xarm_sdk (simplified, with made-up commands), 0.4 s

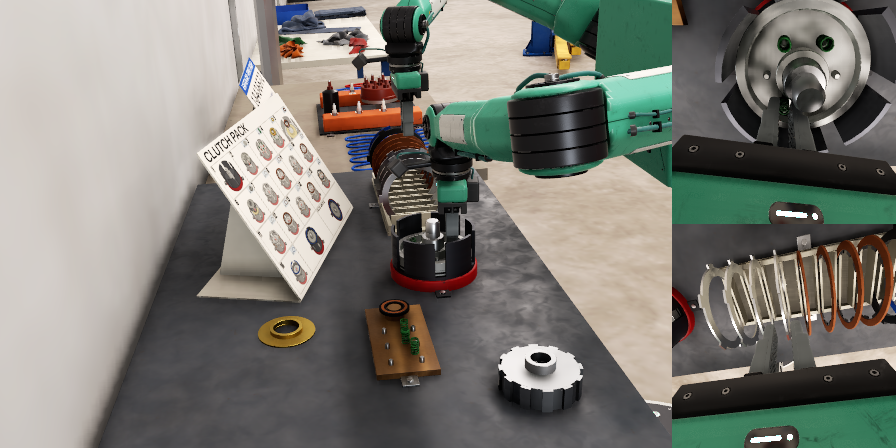R 504 -232 1047, -1 1 -100, -1 -100 -1, 16. L 475 78 927, 0 0 -100, -17 -98 0, 11. Camera 699 1196 1450, -2 -92 -39, -100 5 -7
right.set_servo_cartesian([504.4, -231.8, 1046.6, -179.5, 0.4, -0.5])
right.set_gripper_position(125)
left.set_servo_cartesian([475.3, 78.1, 926.6, 179.8, 0.1, -10.0])
left.set_gripper_position(86)

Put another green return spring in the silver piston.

right.set_servo_cartesian([504.4, -231.9, 1046.5, -179.5, 0.4, -0.5])
left.set_servo_cartesian([475.4, 77.4, 937.9, 179.7, 0.1, -10.0])
left.set_gripper_position(171)
